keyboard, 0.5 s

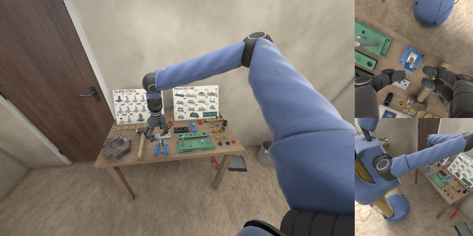R -121 559 516, -3 100 0, -84 -2 -53, 34, tips 0 -29 159, 15 28 161, -15 27 160. Base. Head -14 38. Camera 1501, 0 62 79, 100 0 0

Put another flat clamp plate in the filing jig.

> a70 r5 s11 q43 x1
